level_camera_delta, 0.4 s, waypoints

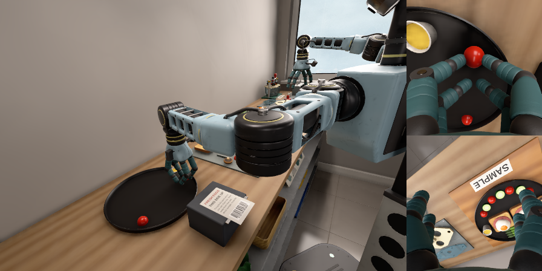R 534 199 1096, 0 100 0, -94 0 -35, 112, tips 19 -66 131, 19 66 131, -19 66 131, -19 -66 131. L -101 370 524, 1 100 0, 85 0 -53, 17, tips 19 16 131, 19 -18 131, -19 -11 129, -19 10 129. Base. Camera 418, -3 39 92, 100 8 0

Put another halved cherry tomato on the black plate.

R500500500 L494529495500503501485t500496499i500507498m500500500r500500500 B500500500
